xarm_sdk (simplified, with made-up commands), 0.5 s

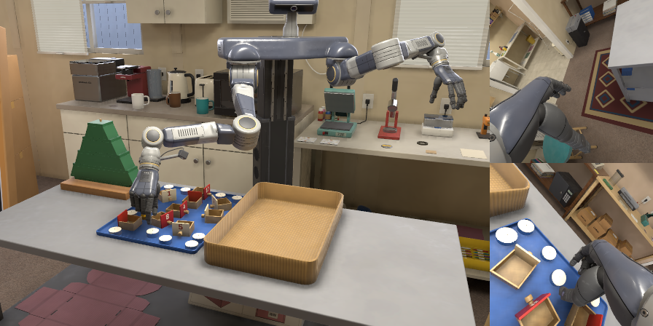R 424 -619 67, 1 0 -100, 92 -39 1, 29, tips 15 17 124, 15 77 125, 6 44 75, -10 40 67, -21 39 59. L 366 472 336, 0 0 -100, -100 0 0, 96, tips 15 12 123, 21 -106 124, 4 -106 125, -13 -107 122, -28 -104 102. Base. Camera 1630 -737 629, -90 31 -32, 32 95 0
right.set_servo_cartesian([424.4, -618.7, 67.2, 179.7, -0.3, 67.3])
right.set_gripper_position(254)
right.move_thumb(15.1, 16.7, 124.0)
right.move_index(15.1, 77.2, 125.1)
right.move_middle(6.1, 43.6, 74.6)
right.move_ring(-9.8, 40.0, 66.6)
right.move_little(-21.0, 38.6, 59.5)
left.set_servo_cartesian([365.8, 471.8, 335.9, 180.0, 0.1, -90.0])
left.set_gripper_position(850)
left.move_thumb(15.1, 12.0, 123.1)
left.move_index(21.1, -105.7, 124.2)
left.move_middle(4.0, -106.2, 125.3)
left.move_ring(-12.5, -106.9, 121.5)
left.move_little(-28.1, -104.4, 102.2)
base.move(0.0, 0.0, 0.0)

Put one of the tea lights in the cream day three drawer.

right.set_servo_cartesian([430.7, -620.2, 66.2, 180.0, 0.3, 68.9])
right.set_gripper_position(257)
right.move_thumb(15.1, 16.4, 124.0)
right.move_index(15.1, 77.3, 125.1)
right.move_middle(6.1, 43.6, 74.7)
right.move_ring(-9.9, 40.1, 66.8)
right.move_little(-20.7, 38.6, 59.5)
left.set_servo_cartesian([365.9, 472.1, 335.6, 180.0, 0.1, -90.0])
